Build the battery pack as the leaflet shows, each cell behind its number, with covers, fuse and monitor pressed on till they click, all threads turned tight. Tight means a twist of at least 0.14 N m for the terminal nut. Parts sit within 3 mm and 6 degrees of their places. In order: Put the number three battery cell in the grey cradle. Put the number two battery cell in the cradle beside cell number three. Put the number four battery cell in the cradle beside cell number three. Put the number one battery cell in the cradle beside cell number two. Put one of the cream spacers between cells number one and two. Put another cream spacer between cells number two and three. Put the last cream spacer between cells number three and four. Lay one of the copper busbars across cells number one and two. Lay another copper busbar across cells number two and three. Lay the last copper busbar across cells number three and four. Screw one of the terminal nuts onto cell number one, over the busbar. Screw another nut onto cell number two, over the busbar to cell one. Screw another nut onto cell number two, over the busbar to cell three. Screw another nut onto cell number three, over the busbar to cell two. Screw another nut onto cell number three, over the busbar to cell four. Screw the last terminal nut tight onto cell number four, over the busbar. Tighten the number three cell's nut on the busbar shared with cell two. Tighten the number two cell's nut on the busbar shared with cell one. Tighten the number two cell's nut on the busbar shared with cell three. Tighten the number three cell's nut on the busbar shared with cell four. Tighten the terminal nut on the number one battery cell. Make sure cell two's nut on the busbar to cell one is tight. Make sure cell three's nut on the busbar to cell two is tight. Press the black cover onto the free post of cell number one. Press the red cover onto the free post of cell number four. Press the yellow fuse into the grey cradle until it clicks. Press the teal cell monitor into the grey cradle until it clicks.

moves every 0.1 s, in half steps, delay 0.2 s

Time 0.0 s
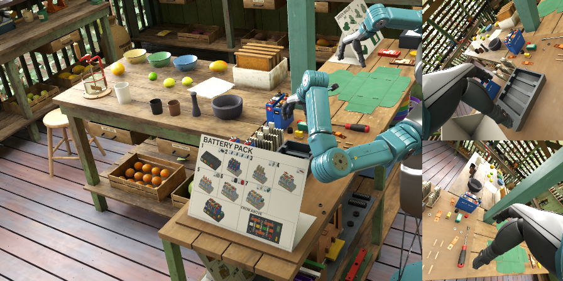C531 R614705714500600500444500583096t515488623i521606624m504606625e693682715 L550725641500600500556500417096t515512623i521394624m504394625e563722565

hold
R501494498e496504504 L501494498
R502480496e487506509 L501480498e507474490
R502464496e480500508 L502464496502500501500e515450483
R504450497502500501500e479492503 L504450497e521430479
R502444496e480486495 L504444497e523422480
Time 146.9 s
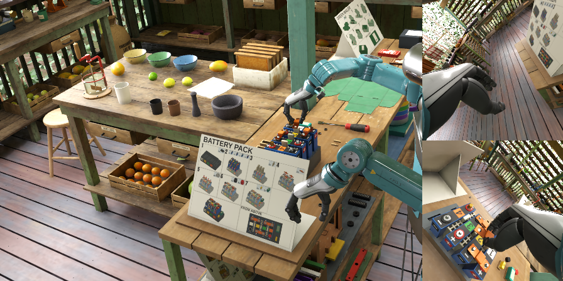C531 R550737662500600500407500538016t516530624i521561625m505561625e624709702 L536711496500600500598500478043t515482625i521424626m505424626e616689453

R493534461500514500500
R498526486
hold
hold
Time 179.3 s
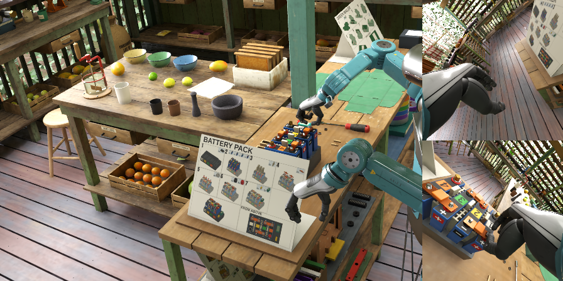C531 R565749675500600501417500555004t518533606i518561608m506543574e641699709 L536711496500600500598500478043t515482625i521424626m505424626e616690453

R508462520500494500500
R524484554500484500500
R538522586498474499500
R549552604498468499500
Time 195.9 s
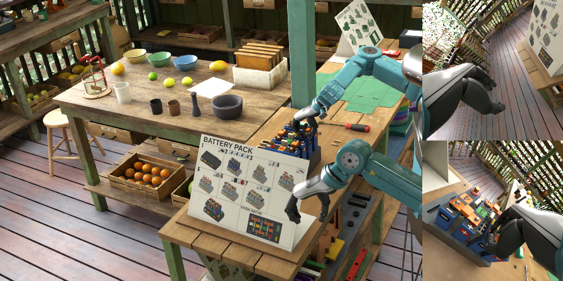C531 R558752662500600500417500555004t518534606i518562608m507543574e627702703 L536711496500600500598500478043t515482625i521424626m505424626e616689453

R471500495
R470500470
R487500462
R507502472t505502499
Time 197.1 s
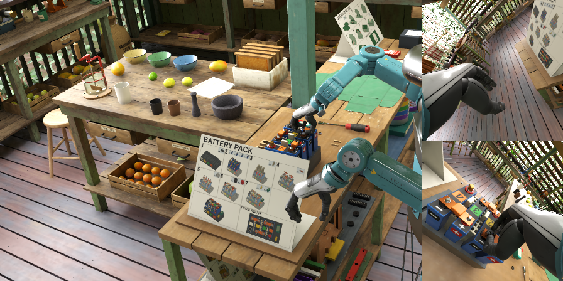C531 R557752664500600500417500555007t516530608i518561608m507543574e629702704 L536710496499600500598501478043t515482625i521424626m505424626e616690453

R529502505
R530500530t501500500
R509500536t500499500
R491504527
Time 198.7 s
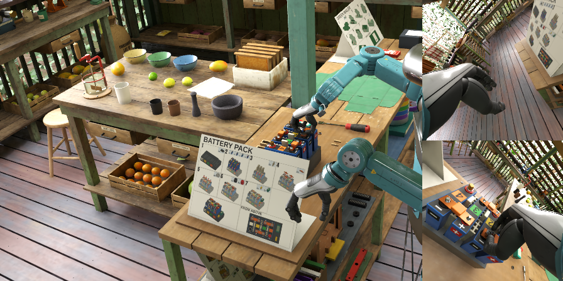C531 R557753665501600500417500555006t516531608i518561608m507543574e629702705 L537711496499600500598501478043t515482625i521424626m505424626e616689453

R529500505t501502499
R531498531
R509500536t500499500
R488504528t500499500
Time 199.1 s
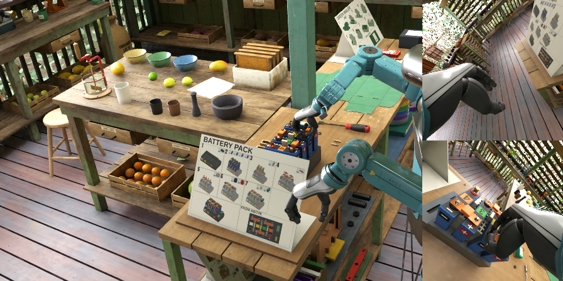C531 R559752662499600500417499555004t518534606i518562609m507543574e627701703 L536711496500600500598500478043t515482625i521424626m505424626e616690453

R471500495
R471500468
R486500464
R509502478t502503499
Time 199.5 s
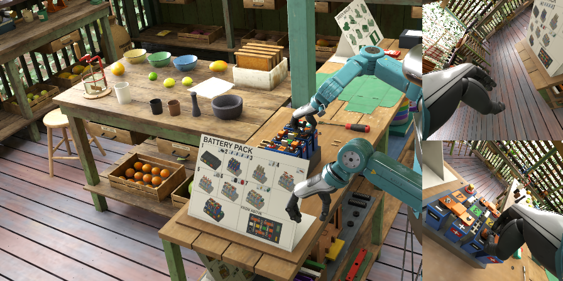C531 R557752665501600500417500555006t515531608i518561608m507543574e629702704 L536711496499600500598501478043t515482625i521424626m505424626e616690453

R529502505
R531500531
R509500536
R491504531e509498504
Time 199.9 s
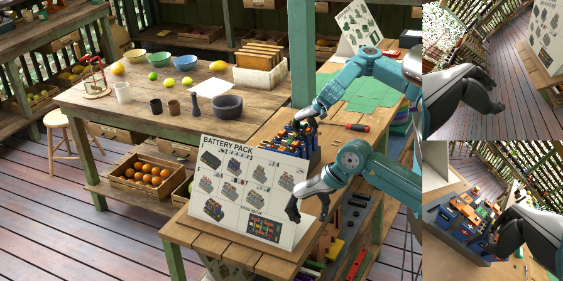C531 R559752662499600500417500555004t518533606i518562608m507543574e627702703 L536711496500600500598500478043t515482625i521424626m505424626e616690453

R474500498e483490489
R470498470
R480492468
R495488484t502504498
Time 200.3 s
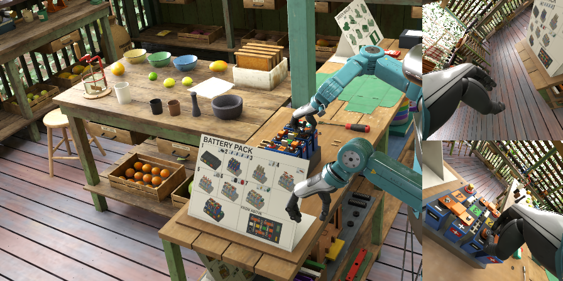C531 R557753665501600500417500555007t515530608i518561608m507543574e629702704 L536710497499600500598501478043t515482625i521424626m505424626e616690453

R512486504
R519484516t500501500
R513488513t500499500
Rt500499500
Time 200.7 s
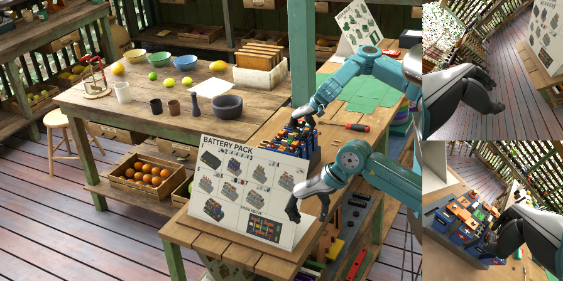C531 R557750662500600500417500556003t518534606i518561608m507543574e627701703 L536711496500600500598500478043t515482625i521424626m505424626e616690453

hold
hold
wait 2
R500504500
R502514501
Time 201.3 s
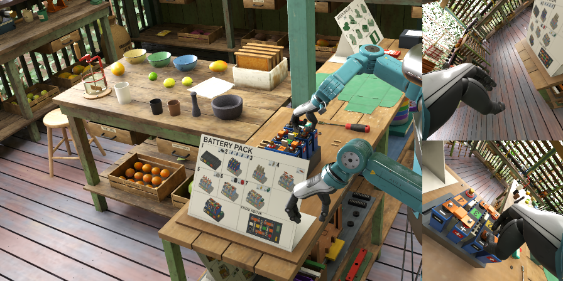C531 R558749664500600500417500555004t518533606i518561608m507543574e629700704 L536711496500600500598500478043t515482625i521424626m505424626e616689453

R504524502
R513520506
R518508509
R505500513
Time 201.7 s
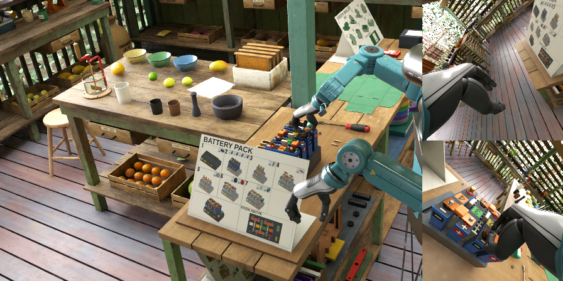C531 R558752664500600500417500555004t518533606i518561608m507543574e629702704 L536711496500600500598500478043t515482625i521424626m505424626e616689453

R485500513
R470500494
R471500472
R489500463t502501500
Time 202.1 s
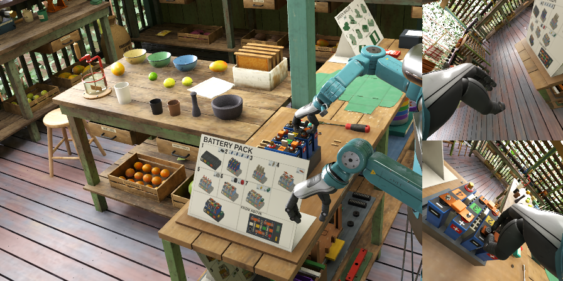C531 R559753666500600500417500555004t518533606i518561608m507543574e631702705 L536711496500600500598500478043t515482625i521424626m505424626e616689453

R507502472t505502499
R525502503e521496512
R530498530t500501500e537496520
R511498537500500500500
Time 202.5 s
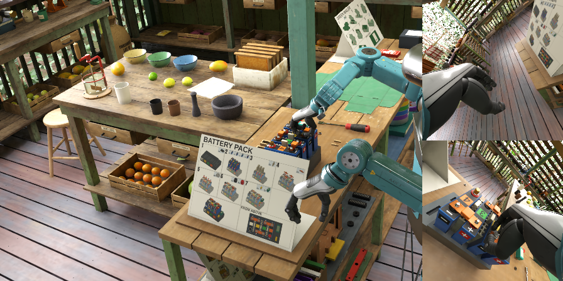C531 R557753661500600500417500555004t517533607i518561608m507543574e626702703 L536711496500600500598500478043t515482625i521424626m505424626e616689453

R493504532i500498499
R476502499
R470500470
R487500462t501502499
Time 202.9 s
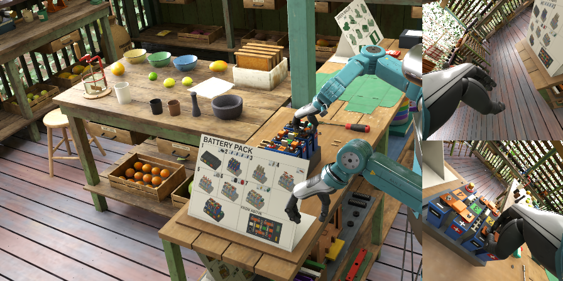C531 R559753666500600500417500555004t518533607i518561608m507543574e631702705 L536711496500600500598500478043t515482625i521424626m505424626e616689453

R510500476
R529502505
R530500530
R508500538
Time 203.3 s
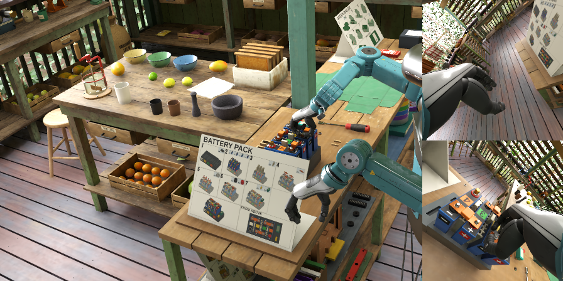C531 R557753661500600500417500555004t517533607i518561608m507543574e626702702 L536711496500600500598500478043t515482625i521424626m505424626e616689453

R491502536
R479502505
R471498472e464488478
R480494468
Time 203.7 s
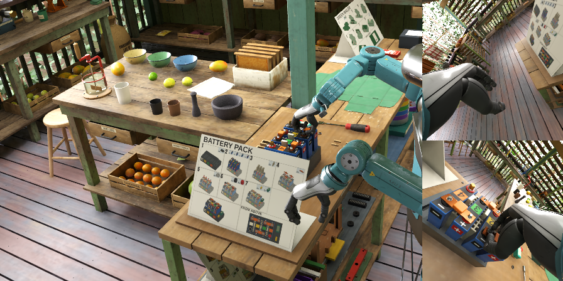C531 R559753666500600500416500555005t518532607i518561608m507543574e631703705 L536711496500600500598500478043t515482625i521424626m505424626e616689453

R492486480t504503498
R512484504
R521484517
R513490513
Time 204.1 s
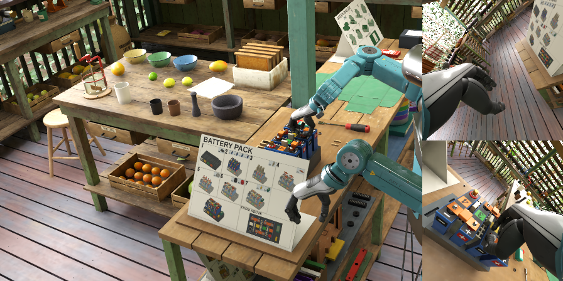C531 R555751662500600500417500555004t517533607i518561608m507543574e626701702 L536711496500600500598500478043t515482625i521424626m505424626e616690453

hold
hold
R500500500t500500501
hold
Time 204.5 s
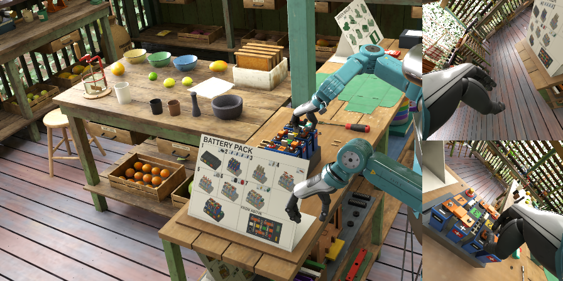C531 R558749664500600500417500555004t518533606i518561608m507543574e629700704 L536711496500600500598500478043t515482625i521424626m505424626e616690453

hold
R502478505500502500500
R507460517500508500500
R522466551500530500500
R538488586500550500500
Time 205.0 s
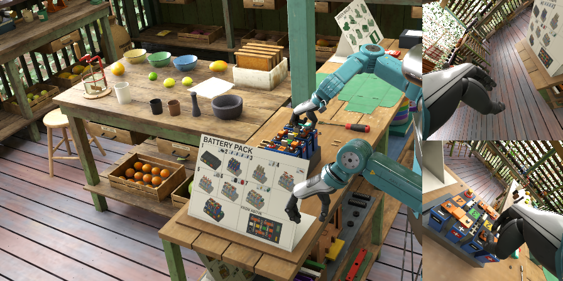C531 R558746665500600500417500556004t518534607i518561608m507543574e629700704 L536711496500600500598500478043t515482625i521424626m505424626e616690453

R548510611500562500500e549510527
R552524620500568500500e552516526
R554530621500570500500e547518521
R554534621501570498500e545520518
